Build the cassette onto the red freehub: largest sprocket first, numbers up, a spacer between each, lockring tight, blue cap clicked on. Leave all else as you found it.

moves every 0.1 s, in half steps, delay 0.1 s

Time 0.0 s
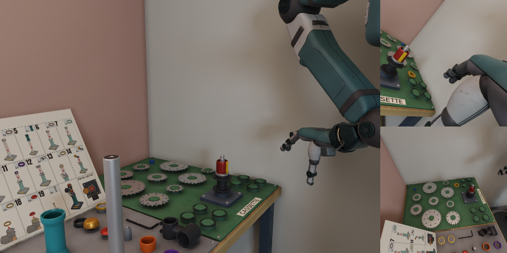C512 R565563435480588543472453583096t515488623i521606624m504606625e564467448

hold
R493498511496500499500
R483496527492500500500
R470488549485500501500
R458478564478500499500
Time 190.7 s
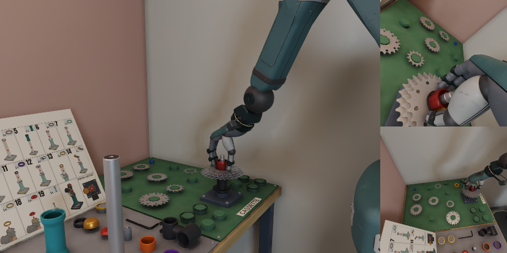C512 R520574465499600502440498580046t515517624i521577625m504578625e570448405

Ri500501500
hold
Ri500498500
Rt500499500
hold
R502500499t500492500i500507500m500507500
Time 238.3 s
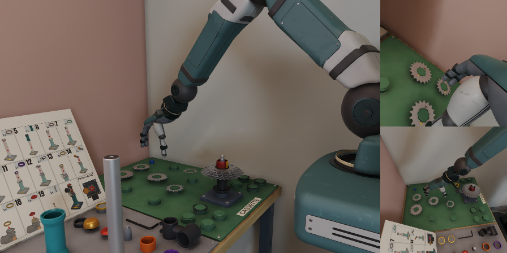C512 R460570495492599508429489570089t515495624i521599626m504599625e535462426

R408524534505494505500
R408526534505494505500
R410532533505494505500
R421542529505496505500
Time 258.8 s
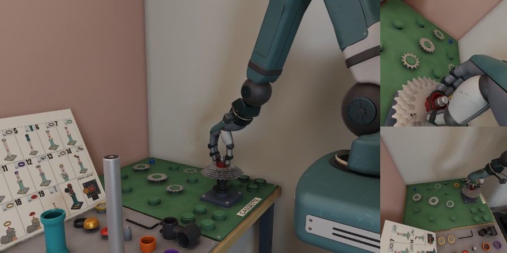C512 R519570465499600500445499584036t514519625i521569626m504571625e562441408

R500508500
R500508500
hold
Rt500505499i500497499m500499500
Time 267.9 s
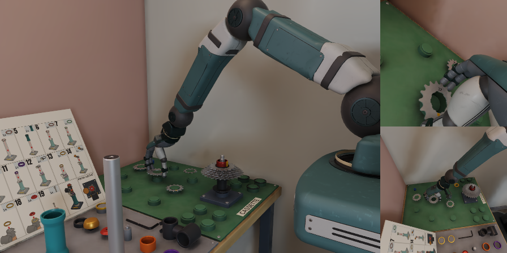C512 R469589501499600501433498575067t515504624i521586625m504586625e532473435

R561438459500504500500
R573438449498506500500
R576438446498506500500
R578438446498506500500
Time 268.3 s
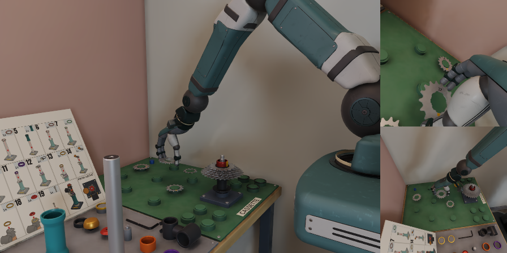C512 R483575491498600501436498577067t515504624i521586625m504586625e542457426

R578438448498506500500
R578440446498506500500
R576444446498506500500
R571458451499506498500
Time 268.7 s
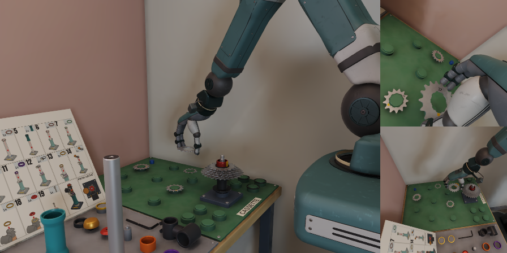C512 R501561478498600501440498580067t515504624i521586625m504586625e556444412

R566474456499506498500
R560490461
R558498462500506500500
R556506464500506500500
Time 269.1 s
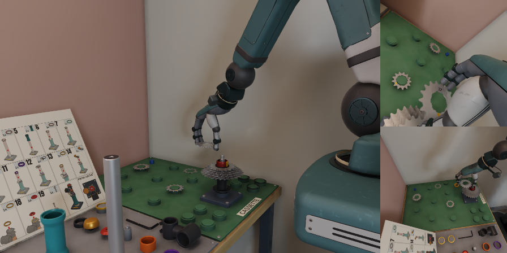C512 R512559470498600501443498582067t515504624i521586625m504586625e565439403

R549512466498506500500
R534524479
R516532491
R506534499
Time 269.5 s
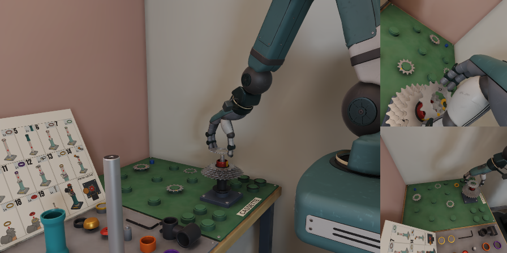C512 R519564465498600501445498584067t515504624i521586625m504586625e566438402

R502530500500500500500
R502520500
R500508500
hold
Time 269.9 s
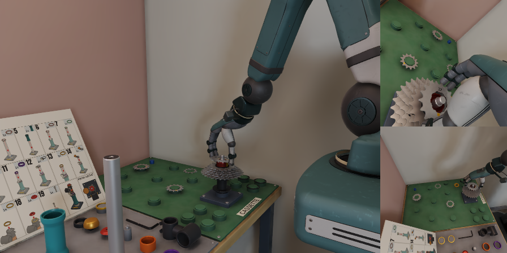C512 R520568465498600501446498584067t515504624i521586625m504586625e564440406

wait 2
R500502500
R500506500
R500508500
R500508500
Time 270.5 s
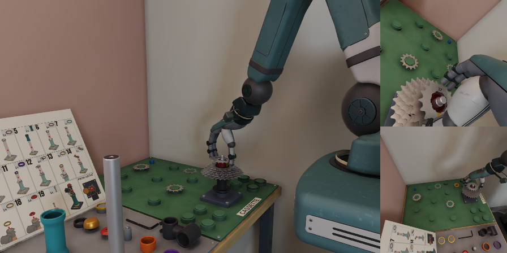C512 R520569465498600501446498584067t515504624i521586625m504586625e563440407

hold
hold
hold
R500500500500502502500
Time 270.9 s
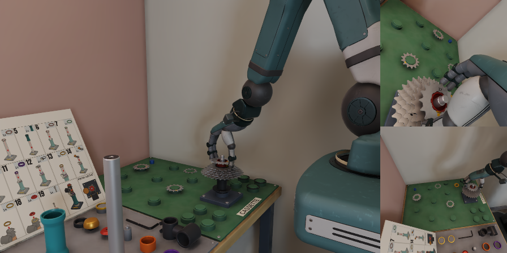C512 R520570465498600501446498584067t515504624i521586625m504586625e563441407

hold
hold
hold
hold
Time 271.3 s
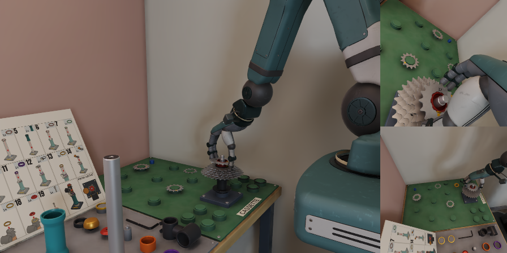C512 R520570465498600501446498584067t515504624i521586625m504586625e563441407

R500504500t501506500i499497500
R500506500
R500508500
R500508500
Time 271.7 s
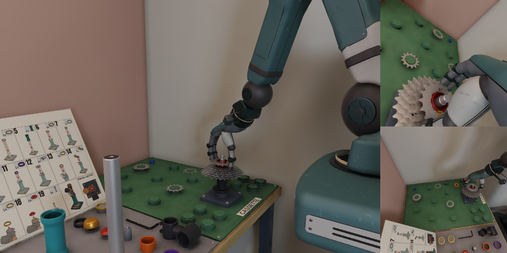C512 R520571465498600501446498584067t515504624i521586625m504586625e562441408

hold
Rt501504500i500498500
R500500500t500501500i500499500m500499500
Rt500499500i500501500m500501500
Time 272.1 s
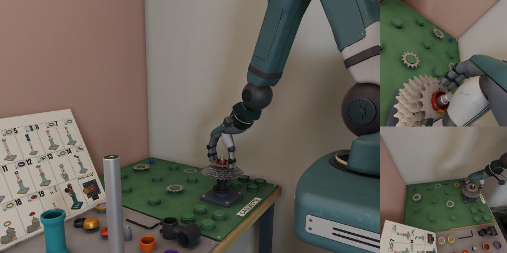C512 R519572465498600501446498584068t515504624i521586625m504586626e562441409

Rt500497500i500503500m500504500
Rt500495500i500505500m500506500
Rt500493500i500509500m500509500
Rt500496500i500507500m500506500
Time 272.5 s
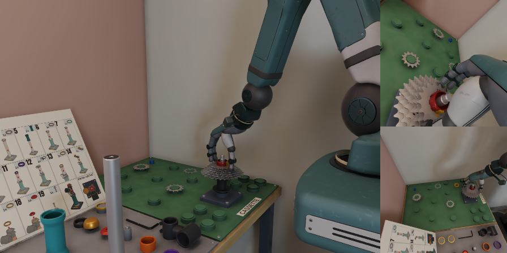C512 R519572465498600501446498584079t515498624i521592625m504592626e562441409

Rt500499500
hold
hold
R500484500t500514500i500487500m500488499
R502468500
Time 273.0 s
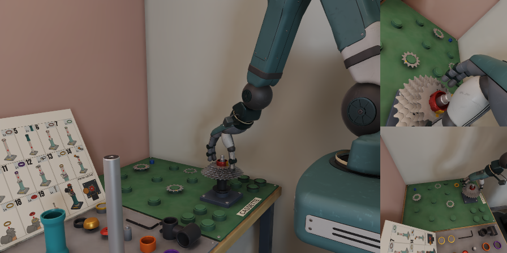C512 R519571465498600501446498584078t515500624i521593625m504593625e562441408

R507450504500502500500t500513500i500488500m500488500
R517442508500504500500t500503500i500499500m500499500
R544456524500514500500t500513500i500492500m500496500
R571478539500522500500t500504500i500495500m500495500
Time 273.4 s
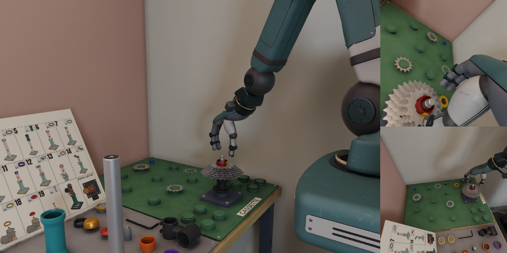C512 R524560467498600501450498587055t515513624i521582625m504583625e569437399

R586494546500526498500t500504500m500495500
R590504547499526498500t500502500i500497500m500499500
R588516547500526498500t501513498i500491499m500497499
R578534543500522498500t500503500i500497500m500498500
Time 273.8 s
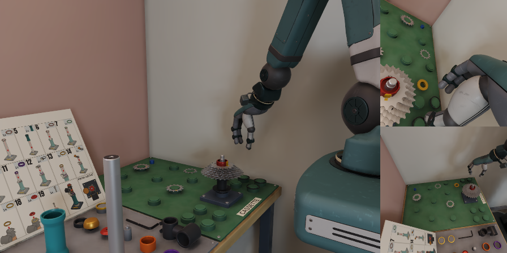C512 R541561477498600501468498595042t515520624i521574625m504579625e572437401

R551562526500514498500t500496500i500503500m500499500
R521586509500504498500m500500501
R504594499
R499588498502498499500
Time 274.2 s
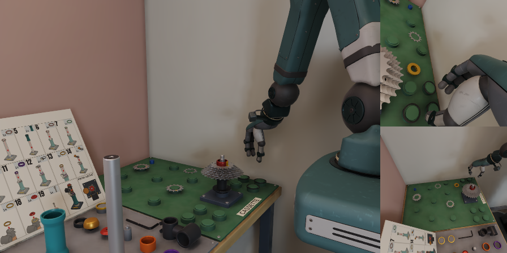C512 R547576480499600501473499596045t515517624i521577625m504577625e569444418

R497568497
R497546497500498500500
R499522498
hold
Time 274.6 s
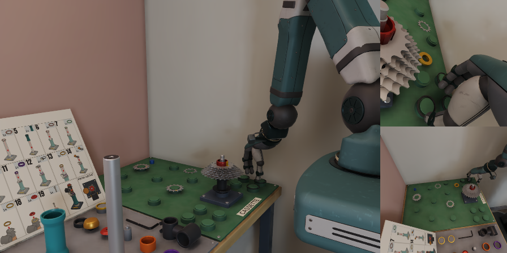C512 R546587479499600501472499596046t515516624i521577625m504577625e565450429

hold
hold
R500516502
R498530501
R497534503
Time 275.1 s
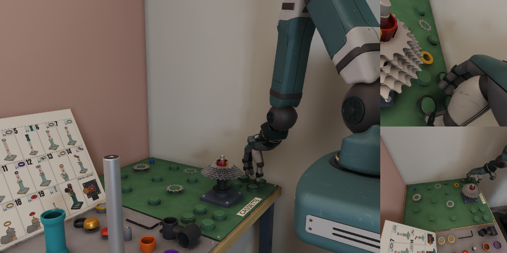C512 R546590479499600501472498596046t515516624i521577625m504577625e564453432

R500530502
R500524500
R500518500
R500510500
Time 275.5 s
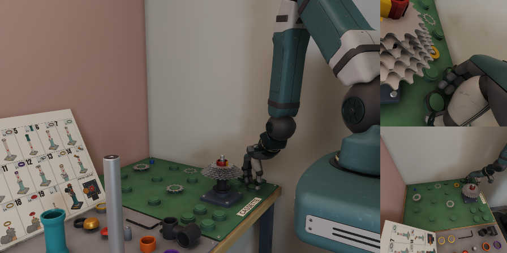C512 R546595480499600501472498596046t515516624i521577625m504577625e563457437

hold
hold
Rt500505500i500495500m500495500
hold
Rt500505500i500495500m500495500
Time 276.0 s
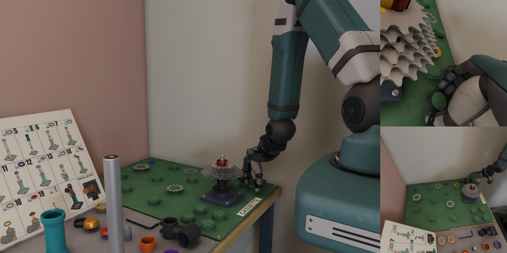C512 R546596480499600501472498596042t515518624i521575625m504575626e563457437

Rt500504500i500495500m500495500
Rt500499500i500498500m500494500
Rt500502500m500499500
Rt500505499i500498499m500500499
Rt500507499
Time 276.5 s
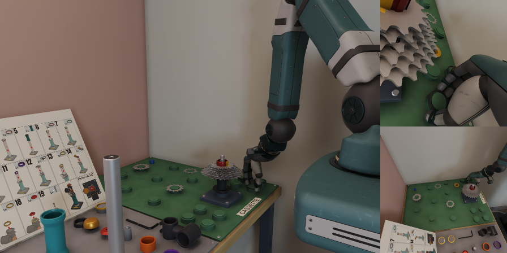C512 R546596480499600501472498596037t515519624i521571625m504571626e563457437

Rt500507499i500497499m500498499
hold
Rt500505500
R500498500
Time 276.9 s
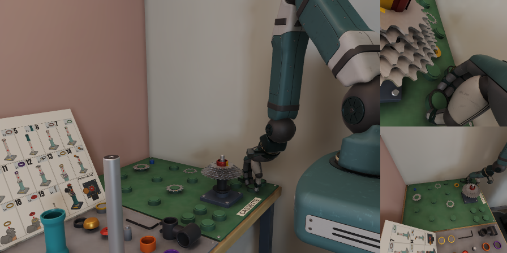C512 R546596480499600501472498596036t515521624i521571625m504571625e563457437

R500488500
R500476500
R500462500
R502446500
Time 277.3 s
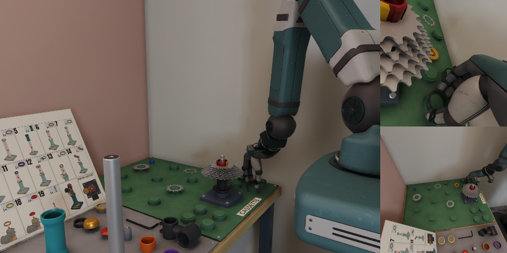C512 R546591480499600502472498596036t515521625i521571625m504571625e564453433

R504426501
R506410501
R505400503500502500500
R503400503
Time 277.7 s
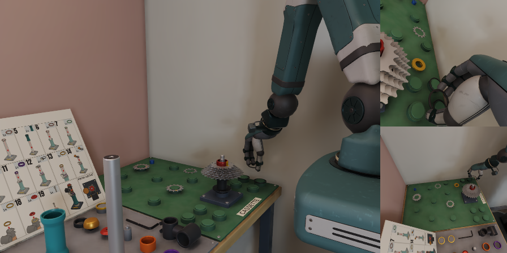C512 R547573480499600502472498596036t515521625i521571625m504571625e570442415

R489414493500496500500
R471436483500492500500
R456466476498486500500
R445488471498482500500
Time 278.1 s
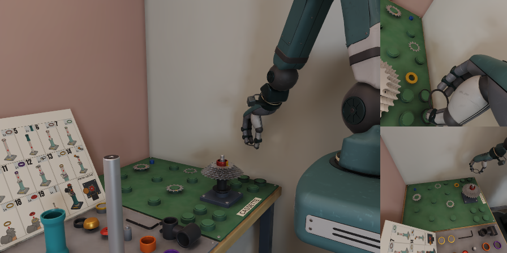C512 R542559477499600502467498594036t515521625i521571625m504571625e573437400

R440500468500482500500
R440502466500482502500
R438502465500482500500
R438502467500482500500
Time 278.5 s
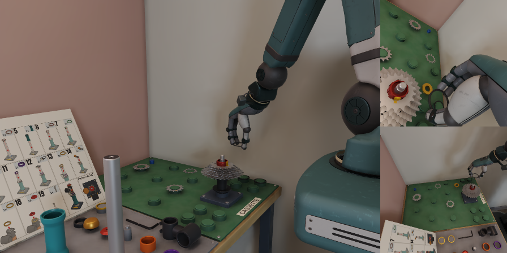C512 R530559470499600501454498589036t515521625i521571625m504571625e571437398

R443508470500482500500
R451514472500486500500
R468524480500492502500
R484530490500496502500
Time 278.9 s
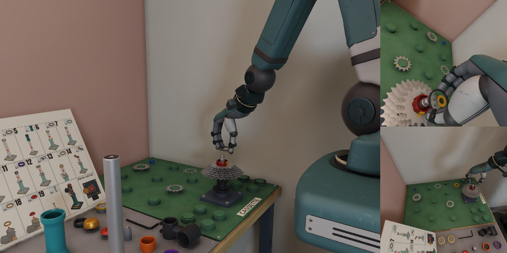C512 R521562465499600501446498584036t515521625i521571625m504571625e567438400

R493532496
R496528499
R498518500
hold
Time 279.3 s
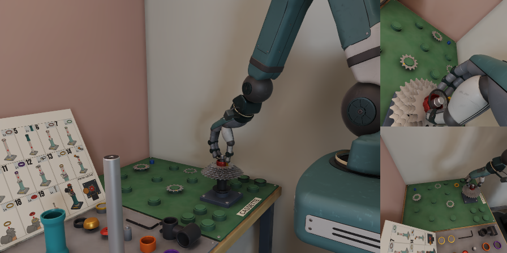C512 R520568465499600501445498584036t515521625i521571625m504571625e564440405

hold
hold
R500504500
R500506500
R500508500
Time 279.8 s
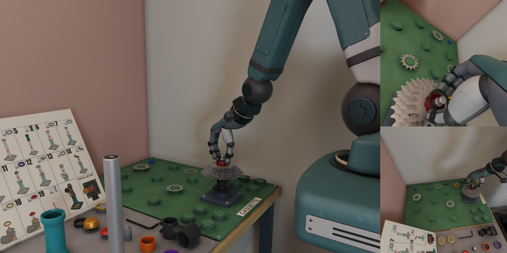C512 R520569465499600501445498584036t515521625i521571625m504571625e563440406

R500508498
R500508500
R500508500
hold
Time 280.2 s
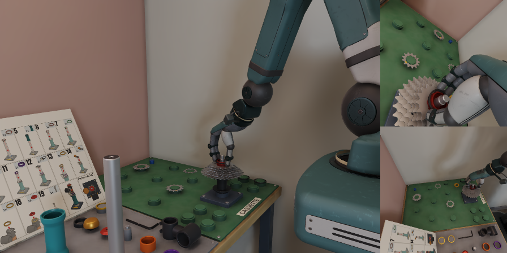C512 R520570465499600501445498583036t515521625i521571625m504571625e562441408

Rt500505499i500498500m500499500
Rt500501500i500499500
Rt500499500i500501500m500501500
Rt500496500i500503500m500503500
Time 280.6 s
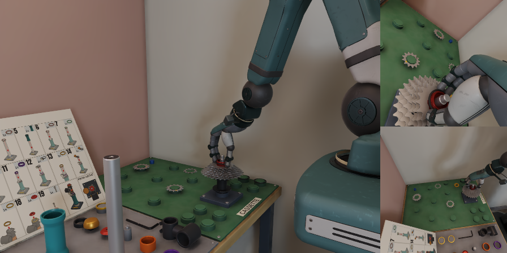C512 R520570465499600501445498584036t515520625i521572625m504571625e562441408

Rt500495500i500505500m500506500
Rt500493500i500506500m500508500
Rm500508500
Rt500495500m501506500
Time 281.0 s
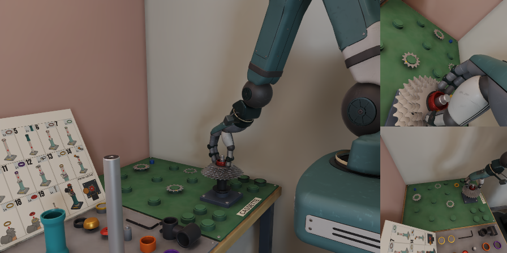C512 R520571465499600501445498583047t515515625i521577625m504578625e562441408

hold
hold
Rt500501500m500498500
Rt500505500i500498500m500499500
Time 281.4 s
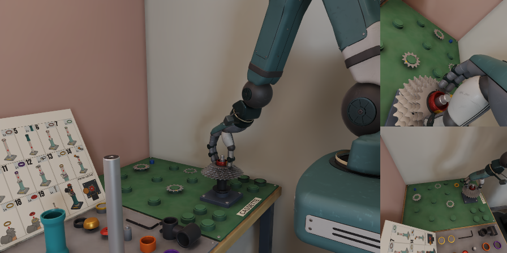C512 R520571465499600501445498583053t515512625i521579625m505582625e562441408

Rt500507499i500497500m500498500
R500498500
R500484502t500502500i500502501m500502500
R497466503t500494500i500509500m500507500
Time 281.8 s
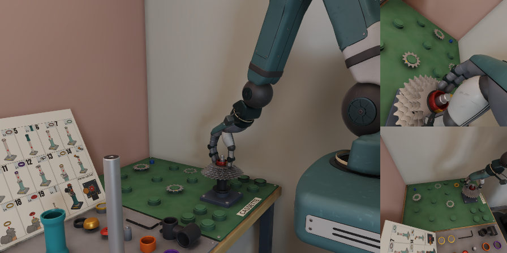C512 R520569465499600501445498584047t515517624i521577625m505581625e563440407

R489450512t500487500i500514500m500510500
R476444525503498503500t500488500
R454464547505496503500
R436490565507496506500
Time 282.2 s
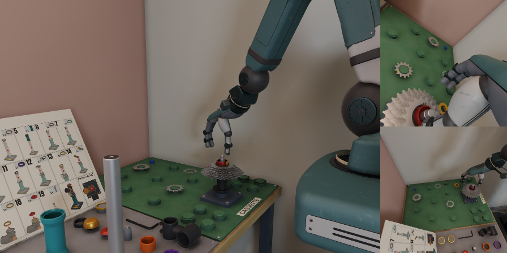C512 R514560470497600504444496583071t515504624i521590625m504590625e565439403

R428512574509496506500
R428520574507496506500
R427528569505496503500
R427534569505496503500
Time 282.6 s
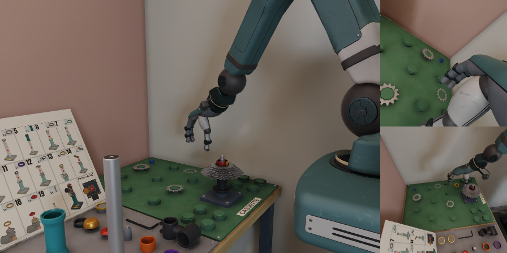C512 R499563486494600508442490581072t515503624i521590625m504590625e555446416

R427538569505496503500
R428536570
R429536568503498503500
R427536569503496503500
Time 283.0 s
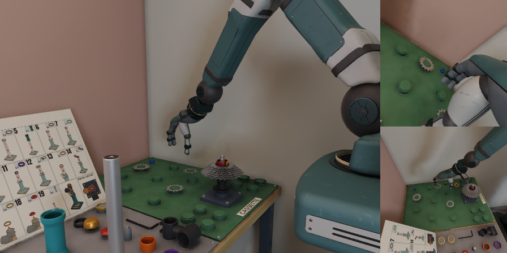C512 R484571501492599509440488579072t515503624i521590625m504590625e544457428

R427538569503496503500
R428538570503498503500
R430538570505498503500
R429536568505498503500
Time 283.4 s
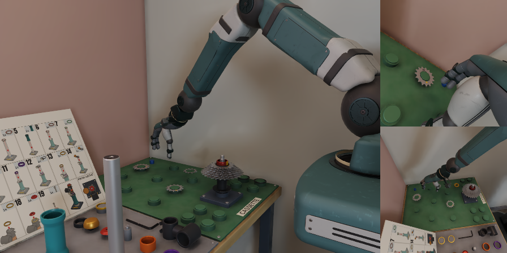C512 R468579516491599511438486577072t515503624i521590625m504590625e535473438

R431534566503498503500
R437532561503498503500
R450526548
R466520533503500503500
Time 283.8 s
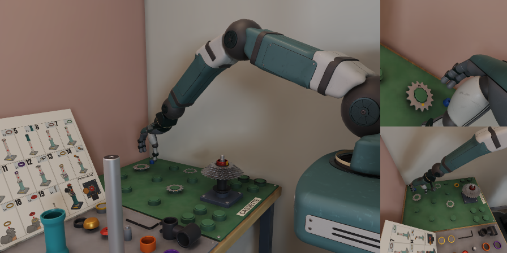C512 R455585529490599512437484576072t515503624i521590625m504590625e529491444

R482510516
hold
hold
hold
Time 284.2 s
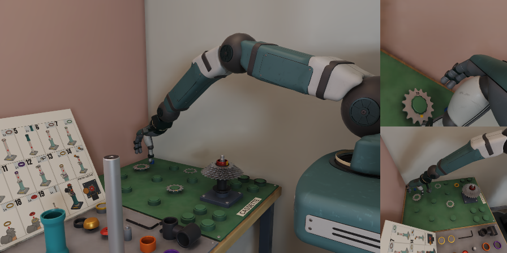C512 R453586531489598513438483576072t515503624i521590625m504590625e528495445

R500514502
R497528503
R497532503500500500500
R498528501
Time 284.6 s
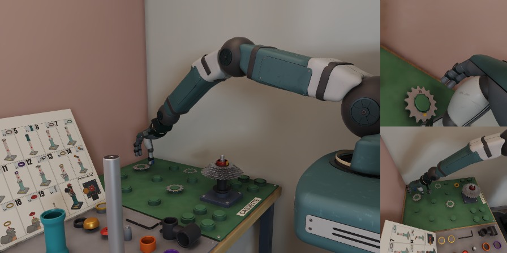C512 R452591531489599513438483576072t515503624i521590625m504590625e527499446

R498520501
R496516501
R493506504
R493502504
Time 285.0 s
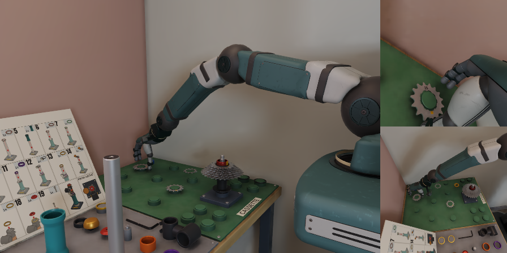C512 R451594532489598513437483576073t515503624i521590625m504590625e526502447

R494500501
R493498496500498500500
R494498492
R494500492
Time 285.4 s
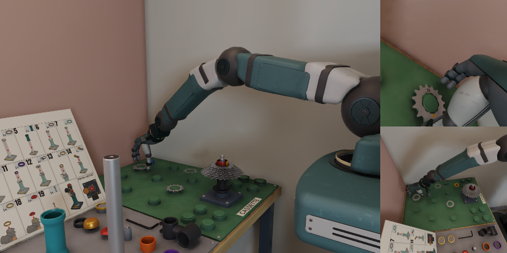C512 R450594531489599513437483576074t515502624i521590625m504590625e526503446

hold
hold
Rt501502500
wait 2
R499500498
R497500497
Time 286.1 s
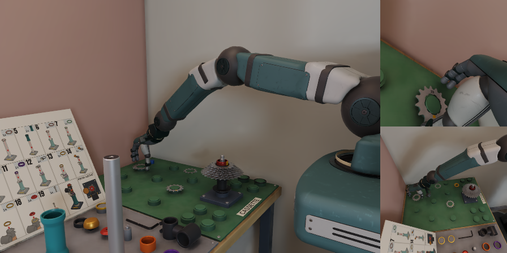C512 R450594531489599513437483575073t515502624i521590625m504590625e525503446

R497502493497498497500t501502501
R502504492492498492500
R501508496485500486500
R498512500481500485500t500499500
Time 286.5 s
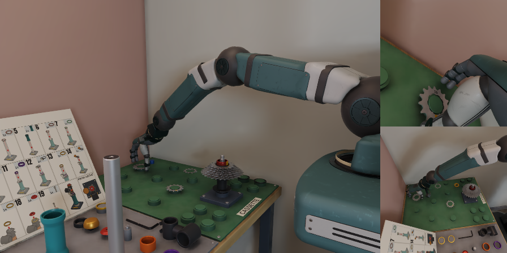C512 R450595529493599509436488576072t516504625i521590625m504590625e525505446

R498510501486500489500
hold
hold
hold
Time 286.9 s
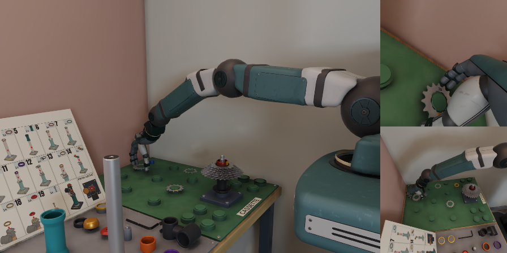C512 R449596529499600501435499576072t516503625i521590625m504590625e524510447

Rt499503500i500495500m500495500
hold
Ri500495500m500495500
Rt500503500i500495500m500495500
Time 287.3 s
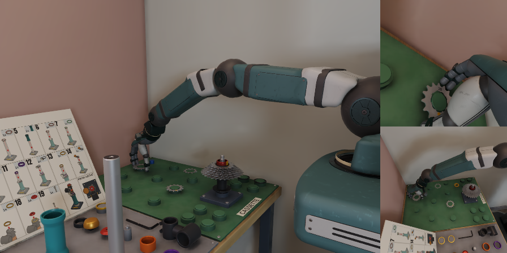C512 R449596529499600501435499576066t515505625i521586625m504586625e524510447

Ri500495500m500495500
Rt500503500i500495500m500495500
Rt500498500i500495500m500495500
Rt500502500i500498500m499500500
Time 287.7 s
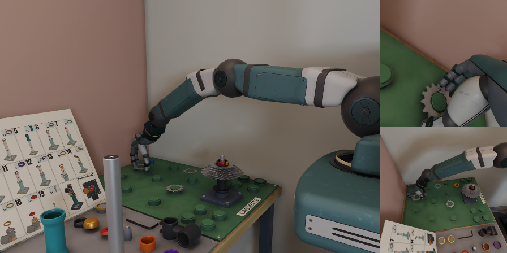C512 R449596529499600501435499576060t515506625i521581625m504582625e524510447

Rt500506500
Rm500501500
Ri500498500m500499500
Ri500496500m501497500
